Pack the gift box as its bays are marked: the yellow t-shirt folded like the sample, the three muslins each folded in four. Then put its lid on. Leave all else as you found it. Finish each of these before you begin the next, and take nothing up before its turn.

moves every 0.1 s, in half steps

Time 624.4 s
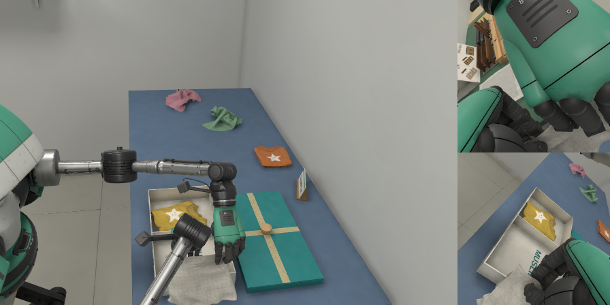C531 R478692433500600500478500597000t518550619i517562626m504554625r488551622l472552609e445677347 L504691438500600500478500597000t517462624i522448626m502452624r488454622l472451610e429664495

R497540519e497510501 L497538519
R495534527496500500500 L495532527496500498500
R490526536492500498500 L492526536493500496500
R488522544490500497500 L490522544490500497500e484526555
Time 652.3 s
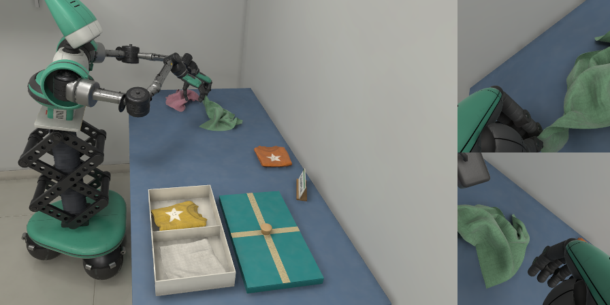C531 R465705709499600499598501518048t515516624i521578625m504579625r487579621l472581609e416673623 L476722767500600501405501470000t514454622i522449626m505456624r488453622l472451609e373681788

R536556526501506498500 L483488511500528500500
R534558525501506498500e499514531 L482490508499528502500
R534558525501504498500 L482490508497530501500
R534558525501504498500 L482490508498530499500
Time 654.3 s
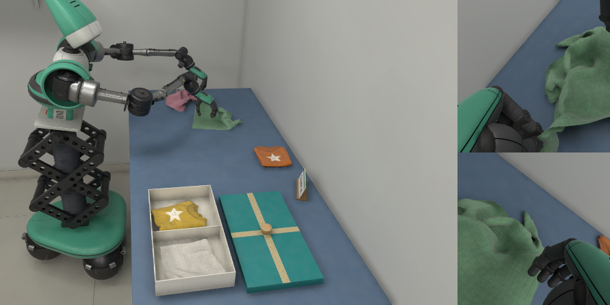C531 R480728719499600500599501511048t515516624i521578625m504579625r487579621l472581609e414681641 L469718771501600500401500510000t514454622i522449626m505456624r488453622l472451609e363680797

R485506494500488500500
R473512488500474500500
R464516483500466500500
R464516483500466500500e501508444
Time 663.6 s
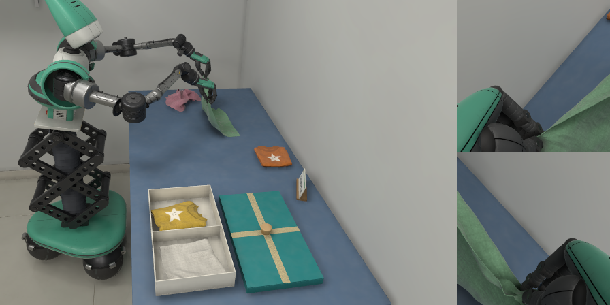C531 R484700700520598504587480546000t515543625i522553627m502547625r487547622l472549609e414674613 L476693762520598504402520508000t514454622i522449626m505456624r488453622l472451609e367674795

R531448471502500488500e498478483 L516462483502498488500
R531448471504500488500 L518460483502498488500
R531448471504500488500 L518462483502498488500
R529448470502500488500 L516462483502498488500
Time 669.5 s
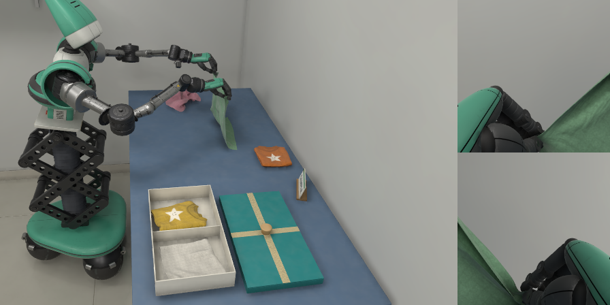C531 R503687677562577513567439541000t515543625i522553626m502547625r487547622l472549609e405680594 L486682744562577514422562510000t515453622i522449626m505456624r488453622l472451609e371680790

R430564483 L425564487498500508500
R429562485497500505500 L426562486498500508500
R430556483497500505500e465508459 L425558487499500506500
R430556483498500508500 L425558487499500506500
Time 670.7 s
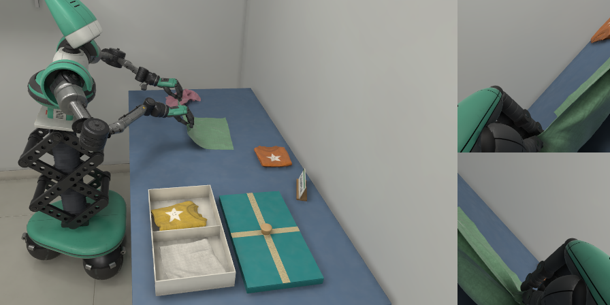C531 R461720668550586511576451543000t515543624i522553626m502547625r487547622l472549609e385685574 L443717735550586511413549508000t515453622i522449626m505455624r488453622l472451609e348692801

R438552485495500518500 L434552488497500519500e477502508
R438550485495500518500 L434552488497500519500e477502508
R441546487496500516500 L440550489498500517500e481504506
R448542488496500516500 L446546491496500516500
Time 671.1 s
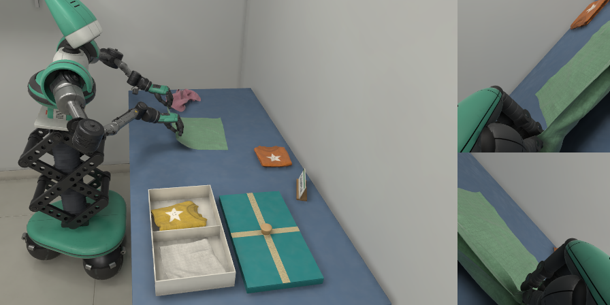C531 R449730666540591508581461544000t515544624i522553627m502547625r487547622l472549609e380684571 L430727732540591509408539507000t515453622i522449626m505455624r488453622l472451609e344693803

R452540488496500516500 L450544492496500516500
R454538489496500516500 L450542492496500516500
R454538489497500514500 L453540491499500515500
R458534489498502512500 L458536494498500512500
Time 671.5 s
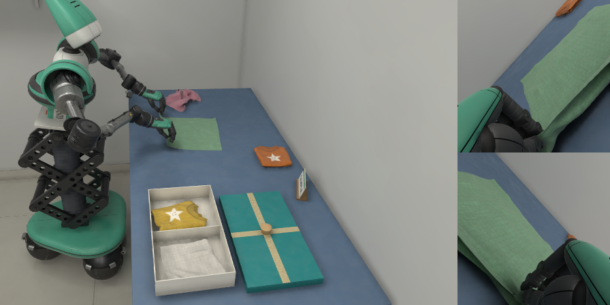C531 R440737664531595507584470545000t515544624i522553627m502547625r487547622l472549609e378684569 L421736730530595507405530506000t515453622i522449626m505455624r488453622l472451609e340694803

R474522493498502508500 L473522495
R488510496498500504500
hold
R498502499
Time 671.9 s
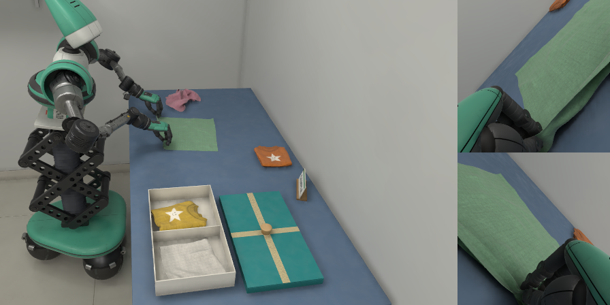C531 R436740663528596506585473545000t515544624i522553627m502547625r487547622l472549609e377684568 L417739729528596506404527505000t515453622i522448626m505455624r488453622l472451609e339695803

hold
R498500499t505534480i496476489m503492495r500503500l499503501 Lt505472483i497522489m500505496r499497500l499497501
R496498498t502511493i498498498m501507499r500512501l497511502 L497498501t502494496i499503498m499489501r499489501l497489502
R496496498t500482500i499519501m501525501r499528502l498524501 L496494500t500522503i500482500m499471504r498473501l498477502
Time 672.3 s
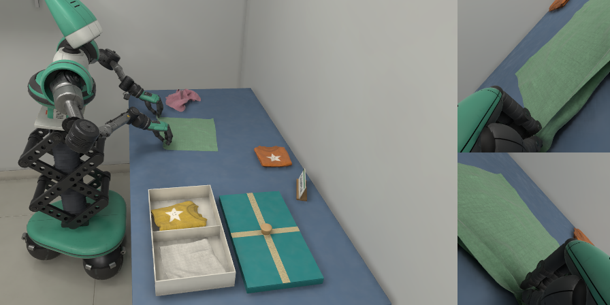C531 R436739663527596505585473545000t516544623i522557627m504551625r487554622l470556611e377684568 L417739729527596506404527505000t514452621i522447626m504451623r487447622l470444611e339695803

R496494498t499470500i498524498m500529500r500525501l500525500 L496492500t501530503i500472500m499468502r499471500l501471499
R496494500t499465501i499524497m500526499r501516499 L496492500t501538503i498475499m500476501r501479499
R493494501t499481500i499512498m500512499r501509498l501510499 L496494500t500520500i499485499m501489498r502490499
R496494500t500494500i500504500m500504500l502506499 L496494498t500507499i499496499l501496499
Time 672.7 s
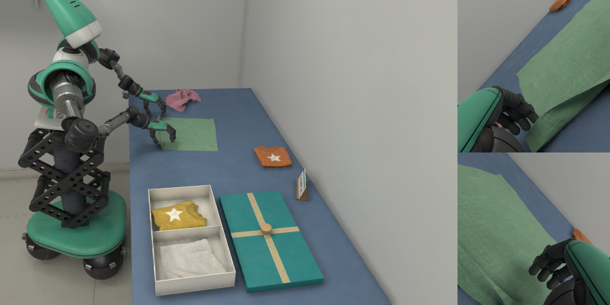C531 R435738662527596505585473545052t515513624i521580625m504580625r487577622l471578610e376683568 L416737729527596506404527506051t515487624i521420625m504422625r488421622l472419609e339694804

R496492500 L496494498
R496492500r500502500 L496492498t500499500i500501500
R496492500t500501500m500499500 L496492500
R496494498 L496492500
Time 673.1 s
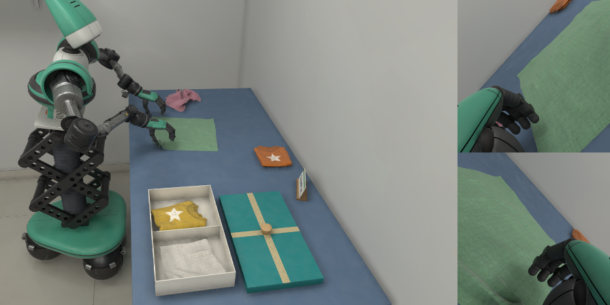C531 R434737662527596505585473545051t515514624i521580625m504580625r487580622l473581610e376682567 L415736729527596506404527506050t515486624i521421625m504421625r488420622l472418609e339694804

R496494498 L496494500
hold
R497496501
L500498500
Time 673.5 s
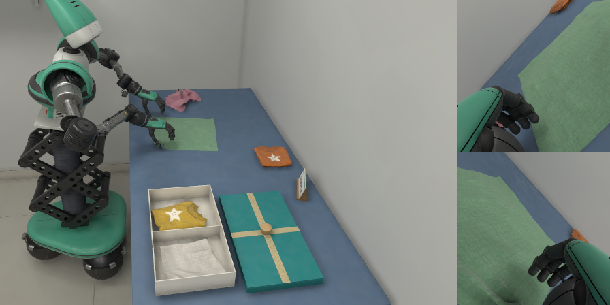C531 R434736662527596505585473545050t515514624i521580625m504579625r487580622l473581610e376682567 L415735729527596506404527506050t515486624i521421625m504421625r488420622l472418609e339694804

hold
hold
R505478496501502507500 L503478504496498507500
R506456492504506514500 L506458506493494512500
R506442492504506518500e505466496 L507446508490494515500e517470507
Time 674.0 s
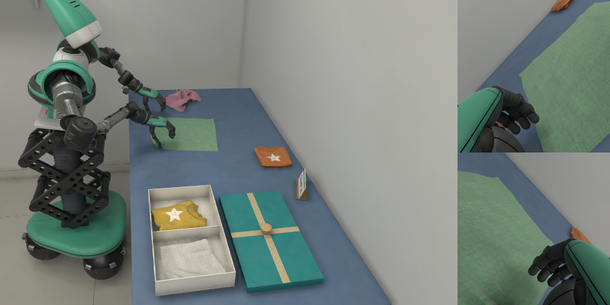C531 R434734662525597506586475544050t515514624i521580625m504579625r487580622l473581610e376680567 L415733729525597505403525504050t515486624i521421625m504421625r488420622l472418609e340692804

R508444493504506518500 L510448507490494515500e518472505
R522442496501510514500 L526444511492490514500e531478496
R538444497498514512500 L543444509496486512500e550488486
R546444499496514512500 L553444510498486512500
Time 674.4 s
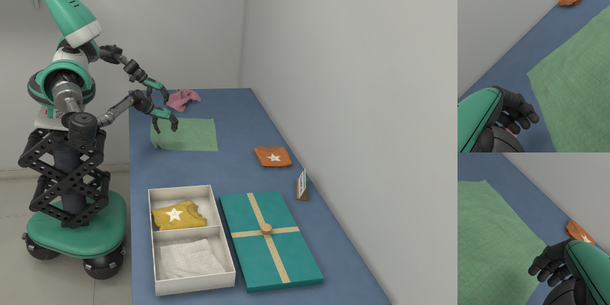C531 R438721660513599506592486537050t515514624i521580625m504579625r487580622l473581610e379676568 L420720731514599500401514495050t515486624i521421625m504421625r488420622l472418609e346688804

R547442500495514513500 L553444510500486513500
R545440501496514512500 L553442510500486513500
R545440501496516512500 L551444511499484511500
R546442499496516512500 L552444512499484511500
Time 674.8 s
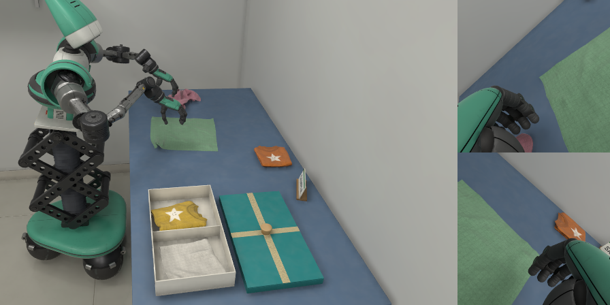C531 R446711660506600502595494529050t515514624i521580625m504579625r487580622l473581610e389677574 L429711733506600500401506487050t515486624i521421625m504421625r488420622l472418609e358685799

R544446498496514512500 L551448511499486511500
R528466499 L533466506501492507500
R509486500499504502500 L512486502
hold
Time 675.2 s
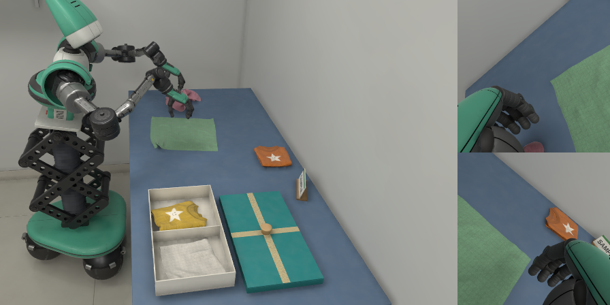C531 R453702660499600500598501521050t515514624i521580625m504579625r487580622l473581610e394676579 L437702735499600500402499479050t515486624i521421625m504421625r488420622l472418609e365682795

hold
hold
R504528497500504500500t500499500i500501500m500501500r500501500l500502500 L512528499500504500500t500501500i500499500m500499500r500499500l500499500
R505554498500508500500 L524552497498508499500
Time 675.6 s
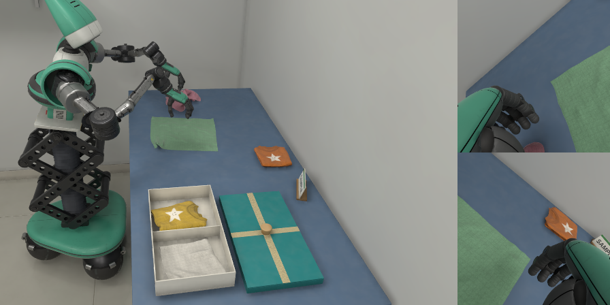C531 R453703660500600500598500520051t515514624i521580625m504579625r487580622l473582610e394676579 L437703734500600500402500480050t515486624i521421625m504421625r488420622l472418609e365683795

R505570498500510500500 L530568495498510499500
R505568498500510500500 L530566495499510497500
R504568497500508500500e494514499 L530568495501510498500
R504568497500510500500 L530568495501508498500
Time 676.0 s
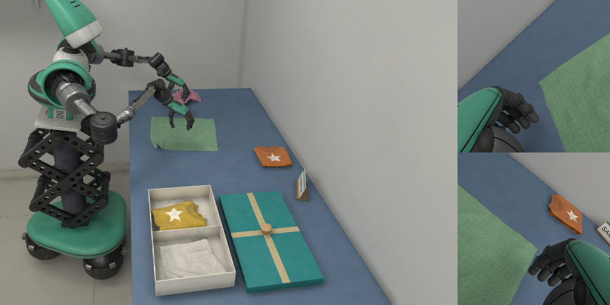C531 R454718660499600500599501514052t515513624i521580625m504580625r487581622l473583610e393681579 L444717734500600500401500487052t515487624i521420625m504420625r488420622l472417609e364688793

R505568498500510500500 L530566495501508498500e500516491
R504564500500510500500 L527562496498508499500
R503540499 L519540499498506499500
hold
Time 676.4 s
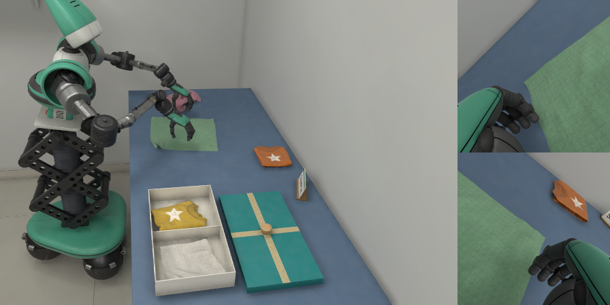C531 R455730659499600500600501508052t515513624i521580625m504580625r487581622l473583610e393684580 L449729733500600500400500492052t515487624i521420625m504420625r488420622l472417609e364692791

hold
hold
hold
hold
R500514500 L500514500
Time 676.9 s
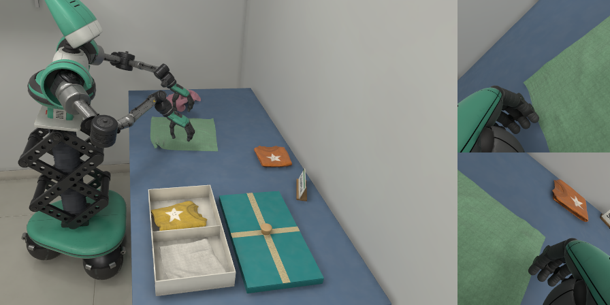C531 R455730659499600500600501508052t515513624i521580625m504580625r487581622l473583610e392684580 L449729733501600500400501492052t515487624i521420625m504420625r488420622l472417609e364692791

R500528500 L499528497
R500538500 L499536497
R500538500 L499534497
R499538502 L501536498501500498500
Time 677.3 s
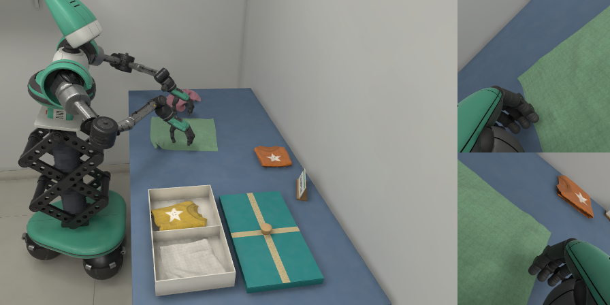C531 R455736659499600500600501508052t515513624i521580625m504580625r487581622l473583610e392686580 L449735732500600500400500492052t515487624i521420625m504420625r488420622l472417609e363694791

R497534501 L499534497
R498522499 L499522497
hold
L500500500
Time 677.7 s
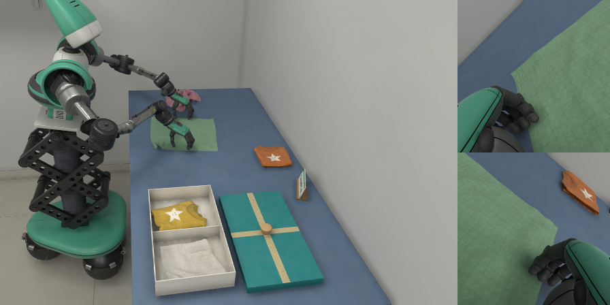C531 R455741659499600500600501508052t515513624i521580625m504580625r487581622l473583610e391688581 L449740732501600500400501492052t515487624i521420625m504420625r488420622l472417609e363696790

hold
R500498500499500502500
hold
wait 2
R500502500 L500500500
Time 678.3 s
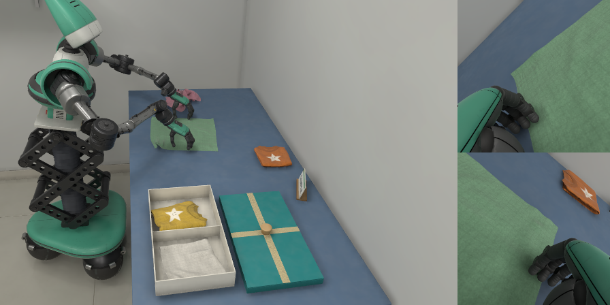C531 R455741659499600500600501508052t515513624i521580625m504580625r487581622l473583610e392688581 L449740732501600500400501492052t515487624i521420625m504420625r488420622l472417609e363696790

R500504500 L500504500
R500508500 L498506499
R500508500 L498508499
R498508499 L500508500
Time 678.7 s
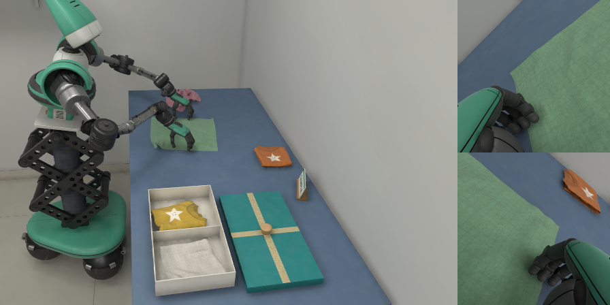C531 R455742659499600500600501508052t515513624i521580625m504580625r487581622l473583610e392688581 L449741732501600500400501492052t515487624i521420625m504420625r488420622l472417609e363696790

R498508499 L500510500
Lm499500500
R500510500 L500508500
Ri500499500
hold
Rm500501501
Lt501500501i501500500m500499501
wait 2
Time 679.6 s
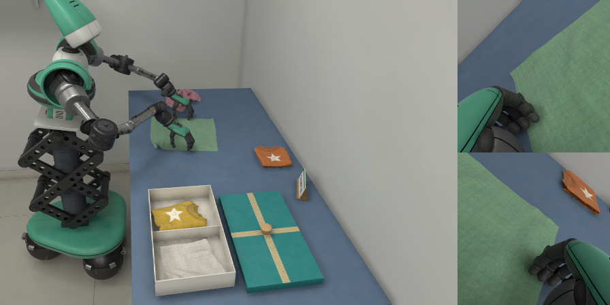C531 R455742659500600500600500508052t515513624i521580625m504580625r487581622l473583610e391689581 L449741732501600500400501492052t515487625i521420625m504420625r488420622l472417609e363696790

L499508502501500503500
R498508499t500501501
Li499500500
L500508500m500499500
R500510500500500500500
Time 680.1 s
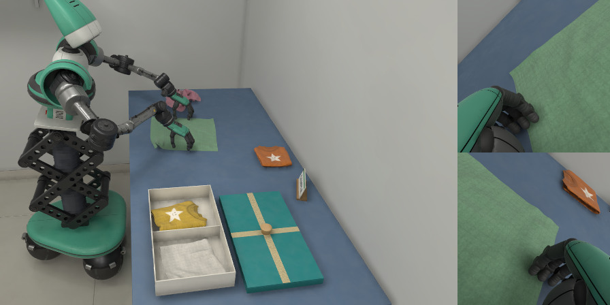C531 R455742659499600500600501508051t515514625i521580625m504580625r487581622l473583610e391689581 L449741732501600500400501492051t515486625i521420625m504420625r488420622l472417609e363696790

hold
Lt500501499
Rt501500500
hold
R498508499499500502500t501500499 Lm501499501
L500508500i501500500
